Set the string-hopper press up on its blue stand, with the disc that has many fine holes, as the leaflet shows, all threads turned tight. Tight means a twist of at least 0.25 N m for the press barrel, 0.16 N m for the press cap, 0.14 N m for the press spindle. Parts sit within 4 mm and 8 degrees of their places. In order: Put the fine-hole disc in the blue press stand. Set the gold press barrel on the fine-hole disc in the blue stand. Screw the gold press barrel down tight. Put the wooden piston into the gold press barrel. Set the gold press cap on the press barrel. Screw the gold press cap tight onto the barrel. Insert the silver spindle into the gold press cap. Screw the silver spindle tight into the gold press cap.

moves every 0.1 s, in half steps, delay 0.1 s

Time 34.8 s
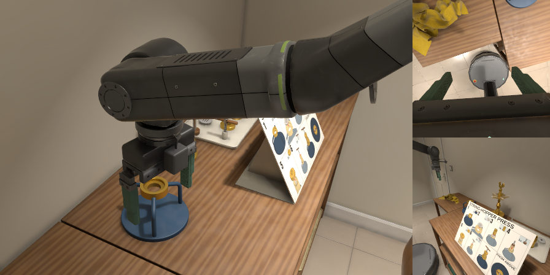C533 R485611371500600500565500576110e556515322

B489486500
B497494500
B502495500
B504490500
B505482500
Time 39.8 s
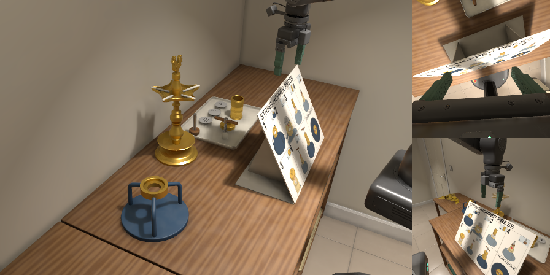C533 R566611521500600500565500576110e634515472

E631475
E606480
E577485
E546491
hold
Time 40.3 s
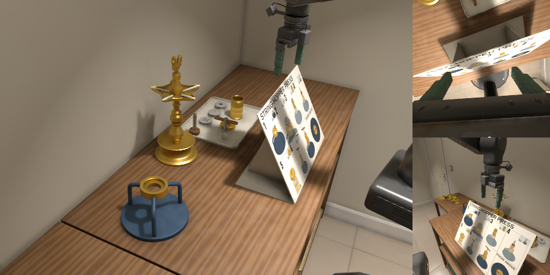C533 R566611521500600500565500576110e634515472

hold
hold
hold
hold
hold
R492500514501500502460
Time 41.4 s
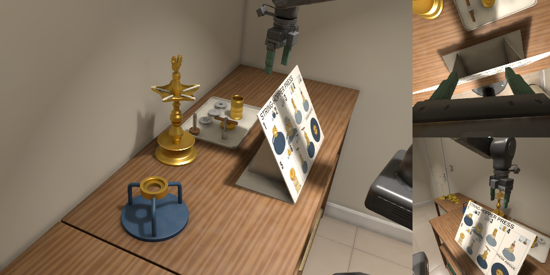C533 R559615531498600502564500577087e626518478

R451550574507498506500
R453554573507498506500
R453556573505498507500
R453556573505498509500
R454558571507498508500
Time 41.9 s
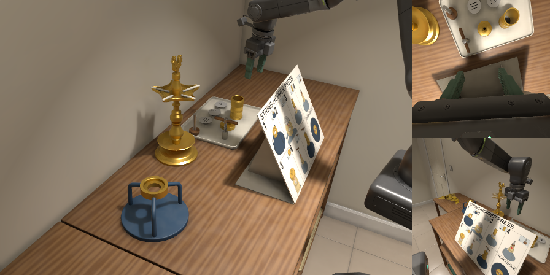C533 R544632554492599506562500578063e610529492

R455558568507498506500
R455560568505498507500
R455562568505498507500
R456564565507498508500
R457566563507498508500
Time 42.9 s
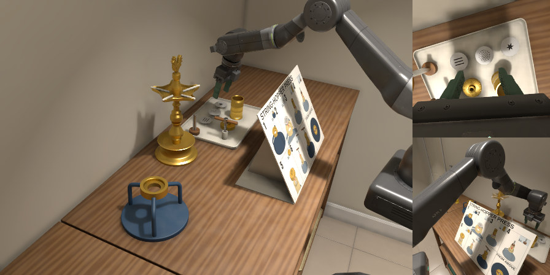C533 R520670589481597514559500581063e585566518

R484570525
R492550514501498502500
R498532505
R500514500
hold
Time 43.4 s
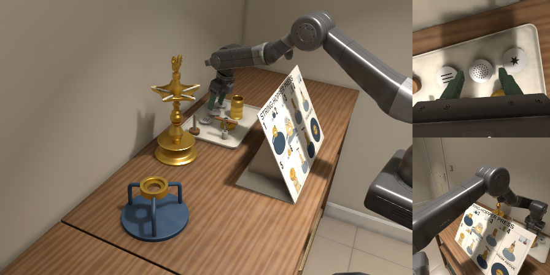C533 R516684595480597514558501582063e581582524

hold
hold
hold
R501498497
R501496497
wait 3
R503508497
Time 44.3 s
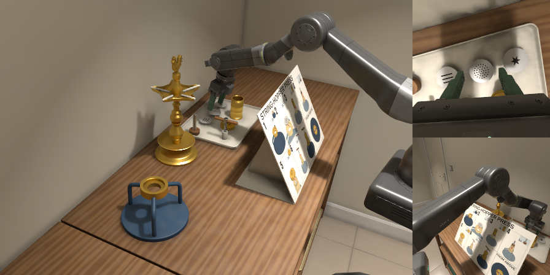C533 R516684594480597514558500582063e580582524

R503520497
R501526497
R499524498
R502518499
R502512499
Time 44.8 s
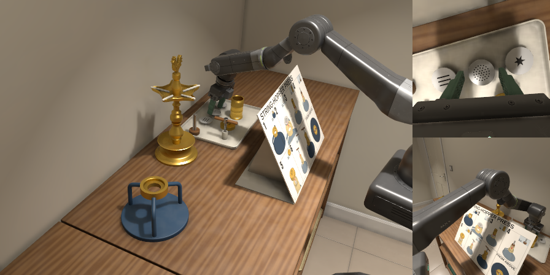C533 R516689594480597514558500582063e579585524

R502504499
hold
hold
R502498499500500500483
hold
hold
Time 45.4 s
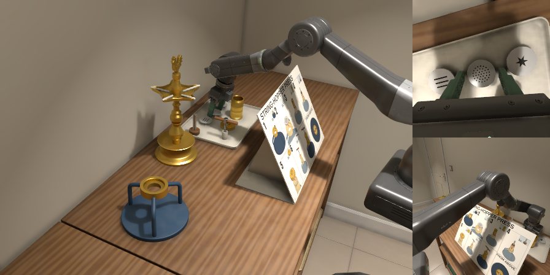C533 R516691594480597514558500582063e579587525

hold
hold
R501498497500500500493
R501498497500500500504
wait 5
R502478499
R502456495
R507428485
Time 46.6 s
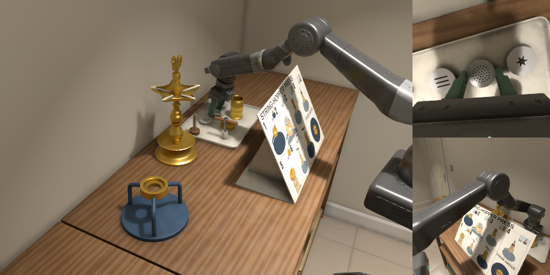C533 R516690594480597513558501582051e579586524

R510412471
R515404454
R517410438
R517420425
R518430416
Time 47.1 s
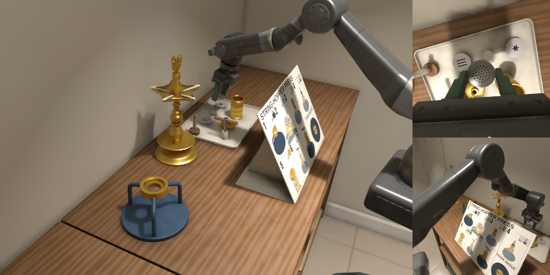C533 R519668584480597514558500581051e585565516

R516438411
R512444406
R508450401
R503454399
R498460398
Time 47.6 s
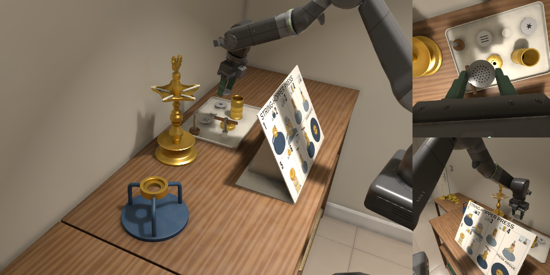C533 R522651560480597514558500581051e592544499

R493466396
R489472395
R482474396
R476478396
R472482397
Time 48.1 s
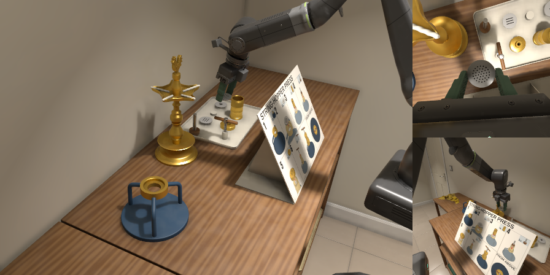C533 R519643531480597514558500581051e597534483

R468488397
R462492399
R457496401
R455498402
R452504405
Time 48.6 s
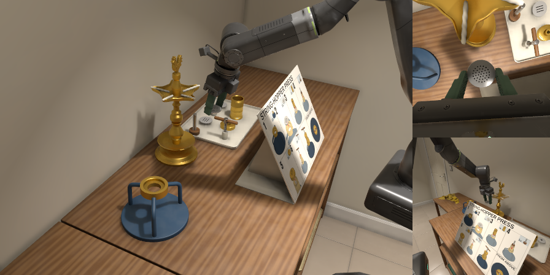C533 R509640503480597514558500581051e595534469

R449508408
R445516410
R444522412
R443532417
R446540424
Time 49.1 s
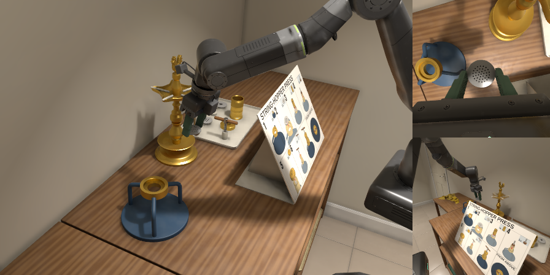C533 R494644478481597514558500581051e585541457

R453550438
R465556453
R481550473
R494536489
R501516497
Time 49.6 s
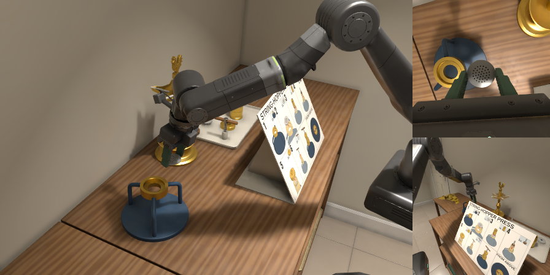C533 R482658463481597514558500581051e574555449

hold
hold
R503498501
hold
hold
R503498503
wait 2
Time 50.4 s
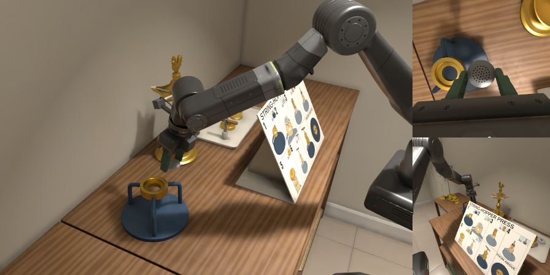C533 R482660462480597514558500582051e573556449

hold
B499505500
B498517500
B496531500
R500500494502500499500 B495540500
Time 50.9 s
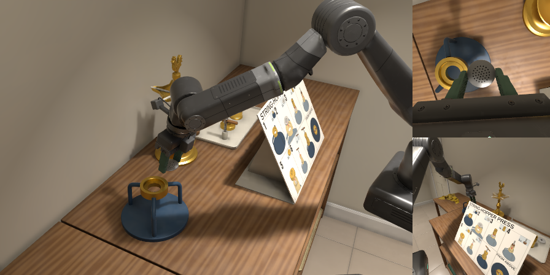C533 R480660459480597513558501582051e571556446

B495540500
B496530500
B498513500
hold
hold
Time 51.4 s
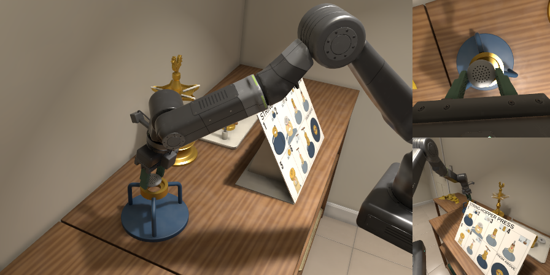C533 R471660445481597514558499582051e562556432

hold
hold
hold
hold
hold
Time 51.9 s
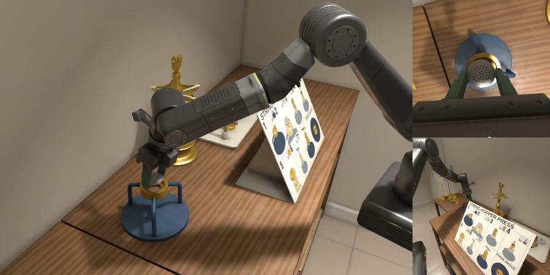C533 R472660446480597514558500582051e562556433

R504506505
R505516507
R505518507
R503514503
R504510500
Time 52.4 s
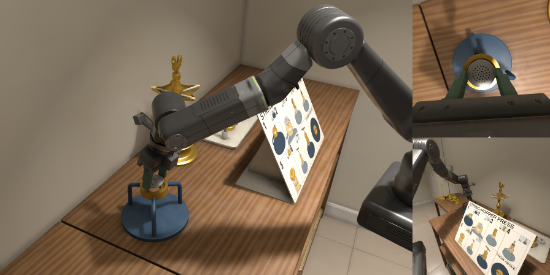C533 R472664447480597514558500582051e562557433

R504506499
R502502499
hold
hold
R503498501500500500511
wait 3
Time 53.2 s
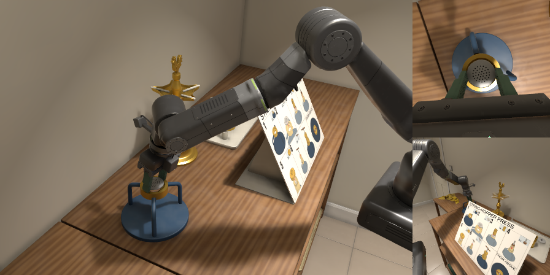C533 R472665447481597514558500582051e561558433

hold
hold
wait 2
R508480505500500500504
R514462514499498498500
R531450537497498497500
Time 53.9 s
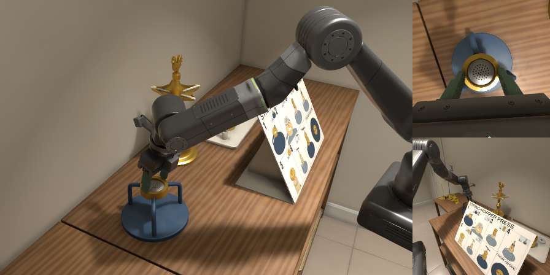C533 R472664448481597514558500582062e562557433

R549448563496498495500
R559452578496496495500
R562462586
R561470588499498496500
R561474590498496494500
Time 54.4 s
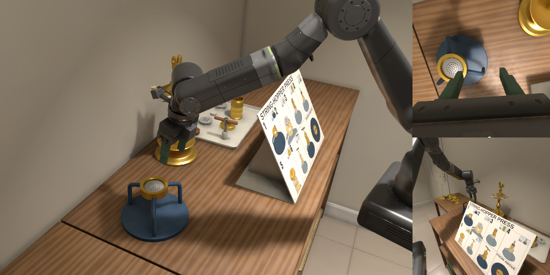C533 R484652465483598511556500583066e571545443

R561478590496496495500
R560482593496498495500
R558484593498498494500
R557486594498496494500
R557490596498496494500
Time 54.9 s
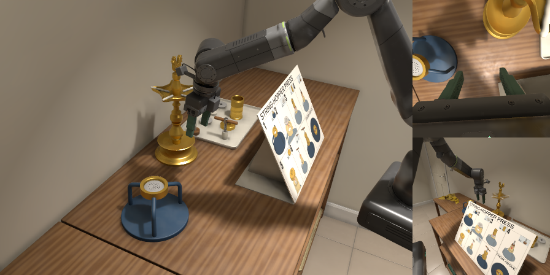C533 R500647490488599507553500585066e580538456

R556490599498498494500
R553492597498498494500
R550494599499498496500
R548496600499498496500
R548498600498496494500
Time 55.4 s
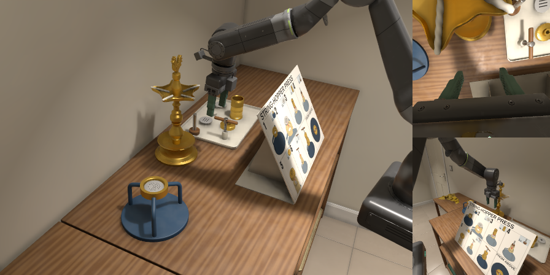C533 R514645517492600504551500586066e584537470

R546502600498496494500
R542504602499498496500
R540506602499498496500
R540510602498496494500
R537512604498496494500
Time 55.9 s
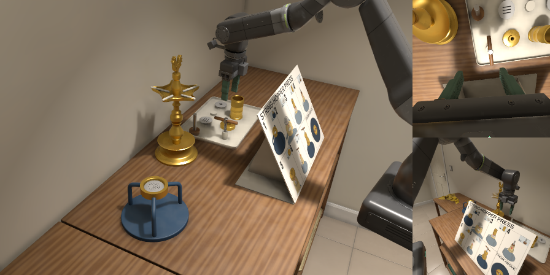C533 R526646545496600502548500588066e586542486

R534516603499498496500
R531522601499498496500
R529528600499496498500
R526538597
R522546592502498499500
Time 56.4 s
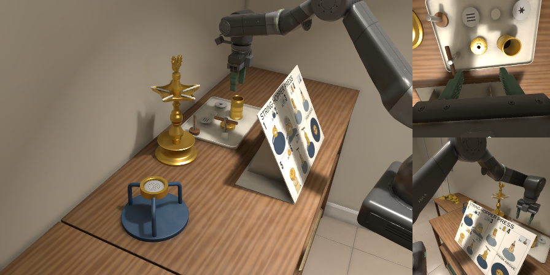C533 R535651573500600499545501589066e585556504

R516556577502496499500
R513562557
R507552531
R502536512
R500518500
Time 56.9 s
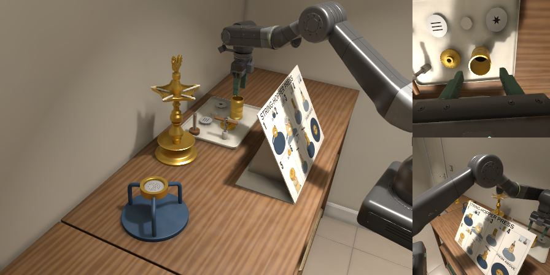C533 R539666592500600499543501590066e584575518

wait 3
R501498497
hold
R500498496
hold
hold
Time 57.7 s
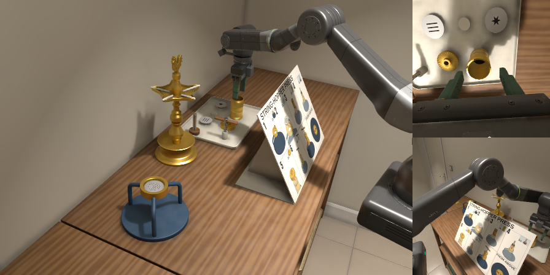C533 R539669592500600500543500590066e583576518

R501498497
hold
R501500497
R498508494
R497520493500498500500
R498534494
R501544497
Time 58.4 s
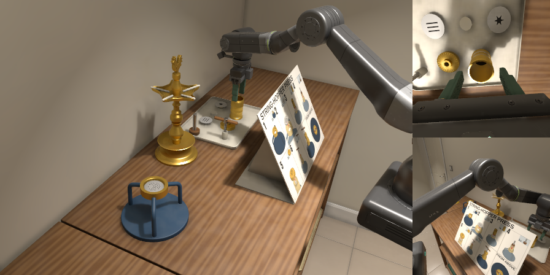C533 R538672591500600500542500591066e583577518

R501540497
R501532497
R499520498
R500512500
hold
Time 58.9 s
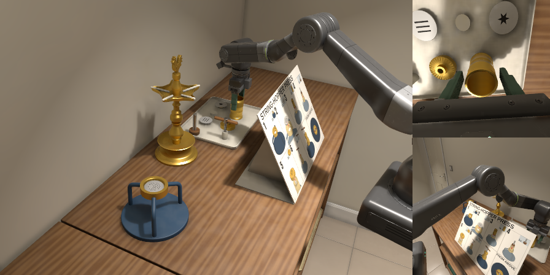C533 R538681591500600500542500591066e581582519

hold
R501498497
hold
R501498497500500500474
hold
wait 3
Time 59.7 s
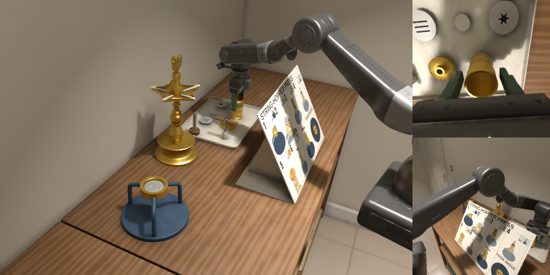C533 R538682591500600499542500591060e581582520

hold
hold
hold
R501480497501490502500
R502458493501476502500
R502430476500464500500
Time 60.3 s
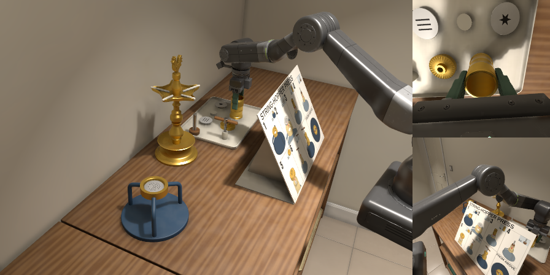C533 R538680591500600500537501593050e581581519

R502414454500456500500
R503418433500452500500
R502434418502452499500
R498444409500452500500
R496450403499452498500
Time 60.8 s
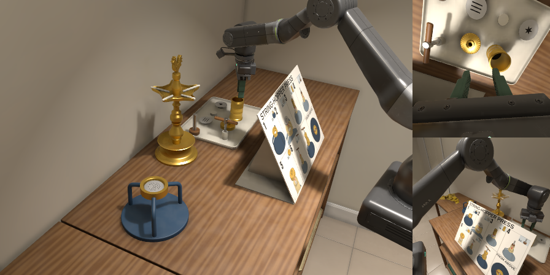C533 R538660575500600500495500600040e585561508

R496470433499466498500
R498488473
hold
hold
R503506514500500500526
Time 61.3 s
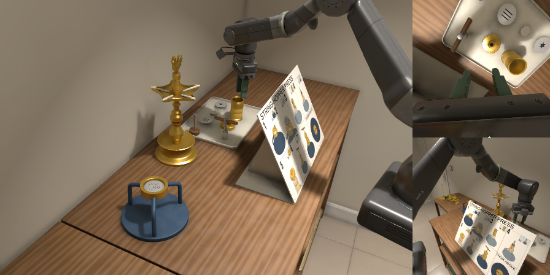C533 R538655564500600500476500597040e587551499

R502514533
R502528561
R502540580
R504544584
R504540573501500502500
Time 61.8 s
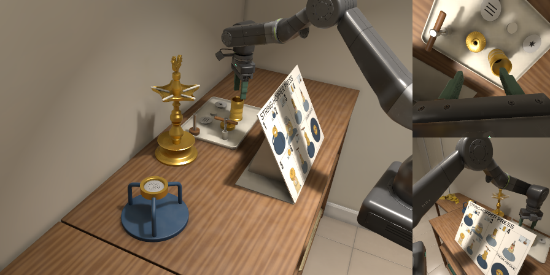C533 R538662579501600500476501597066e584561508

R504532550
R502522527
R500510511
hold
hold
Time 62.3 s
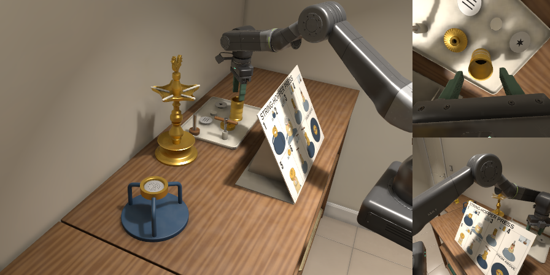C533 R538669589500600500476500597066e583573516

R501498497
R501500497
R501510497
R500520496
R500534496
R501542497
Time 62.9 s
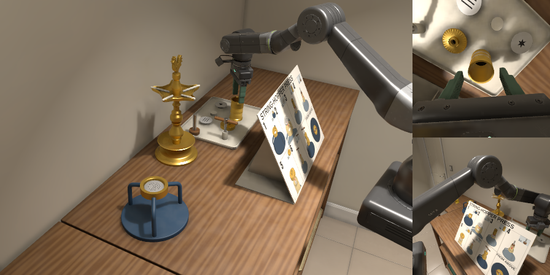C533 R538672589500600500476500597066e583574516

R502540499
R502532499
R499520498
R501512497
R501504497
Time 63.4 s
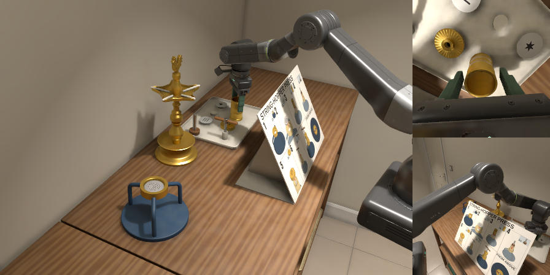C533 R538681589500600500476500597066e581580518

hold
hold
R501498497500500500474
hold
hold
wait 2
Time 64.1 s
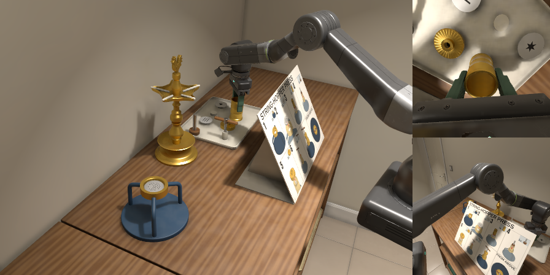C533 R538682589500600500476500597050e581580518

hold
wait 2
R501478497500490500500
R501454491500480500500
R499426475500472500500
R500412453500464500500
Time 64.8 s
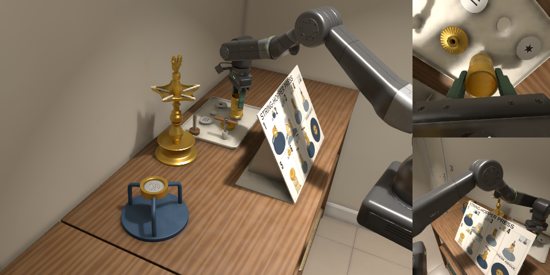C533 R538676587500600499466501594050e582577517

R499414430500460500500
R497426412500460500500
R491438403500460500500
R490448399500460500500
R487456396500462500500
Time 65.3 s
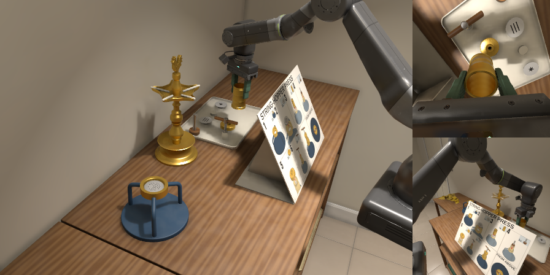C533 R537657566500600500434500575050e585555503

R484462395500462500500
R480466394500460500500
R475470394500460500500
R471472393500462500500
R467476395498462501500
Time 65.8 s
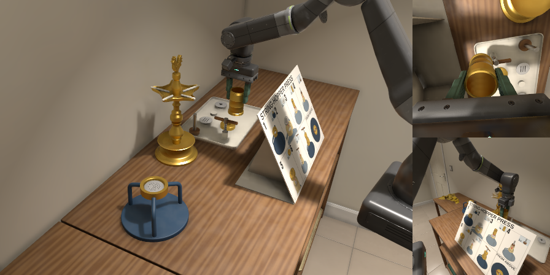C533 R531648537500600500411500545050e587540484

R465480396498460501500
R462482397500460500500
R458484398500462500500
R452486400500462500500
R449488404500460500500
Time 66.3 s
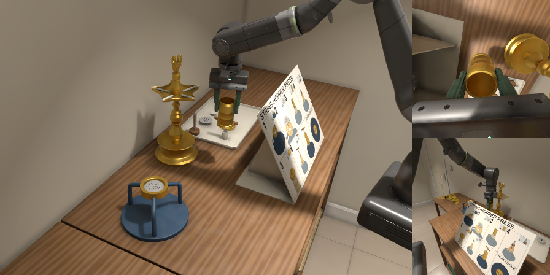C533 R520644509500600500400500510050e586535469

R447490404498460501500
R443494406498462501500
R442496407500462500500
R439496410500460500500
R435496411498460501500
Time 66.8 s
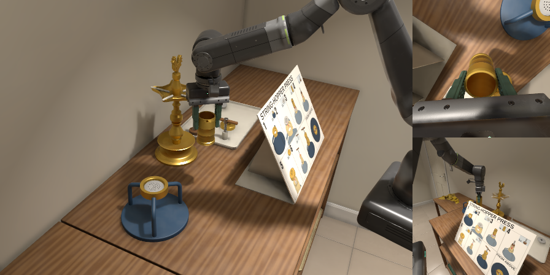C533 R504643483501600500404501472050e580537456

R434500414498460501500
R432504416501462502500
R429506418501462502500
R429508420498462501500
R433514429498464501500
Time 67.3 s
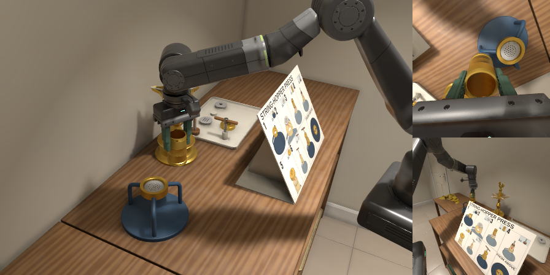C533 R484644459501600500421501439050e569547445

R442518441501468502500
R459520460501474502500
R478518476498482501500
R493508492498492501500
hold
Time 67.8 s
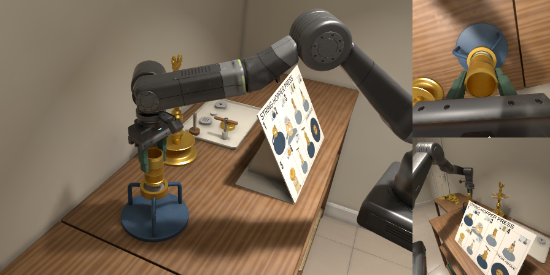C533 R472650447501600500438500421050e559560438

R504496500
hold
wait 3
R505496502
hold
R503494501
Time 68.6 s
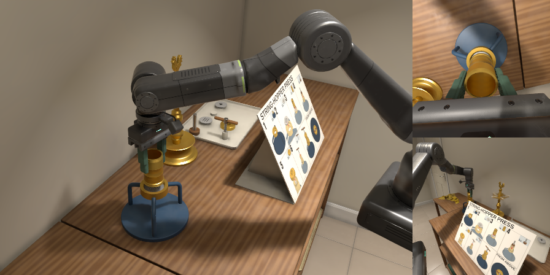C533 R472651447500600500438500422050e559560437

hold
hold
R504502500
R504508500
R502510499
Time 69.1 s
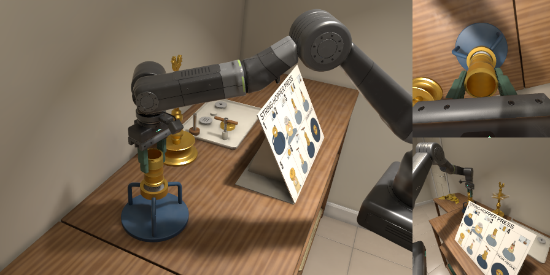C533 R472651447500600500438500422050e559561438

R502508499
R502506499
R504504500
R504502500
hold
